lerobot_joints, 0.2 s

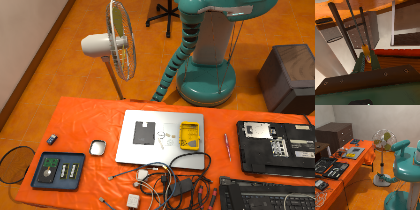R joints -9 -1 16 9 41 18 7, 534 -502 214, 92 -39 9, 40 92 0, 18. Torso joints 207. Camera 1218 -199 1610, -50 -12 -85, -13 99 -6
{"j1.pos": -8.9, "j2.pos": -1.4, "j3.pos": 15.9, "j4.pos": 8.6, "j5.pos": 41.4, "j6.pos": 17.8, "j7.pos": 6.9, "grip.pos": 16, "t1.pos": 207.1}

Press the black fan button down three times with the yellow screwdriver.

{"j1.pos": -9.8, "j2.pos": -2.4, "j3.pos": 15.9, "j4.pos": 10.3, "j5.pos": 39.4, "j6.pos": 17.5, "j7.pos": 6.2, "grip.pos": 0, "t1.pos": 207.5}
